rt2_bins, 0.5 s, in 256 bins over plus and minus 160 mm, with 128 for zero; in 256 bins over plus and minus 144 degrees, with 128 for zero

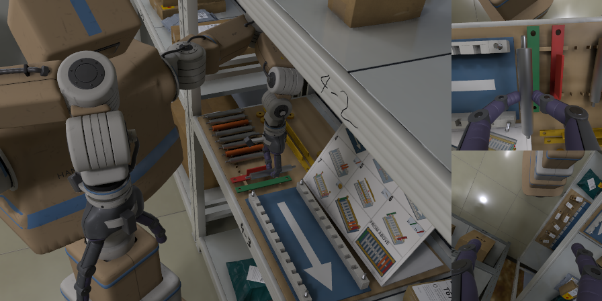R 369 -179 452, 0 0 -100, 0 100 0, 126, tips 0 -74 146, 0 74 147. L 166 473 87, 0 0 -100, -87 49 0, 13, tips 0 14 145, 0 -15 146. Base. Camera 783 -410 1046, -52 57 -64, 74 67 0

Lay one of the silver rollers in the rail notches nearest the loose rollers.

0 128 128 128 128 128 128 0 128 128 128 128 128 128 179 106 112 128 128 128 255 128 128 128 128 128 128 128 128 128
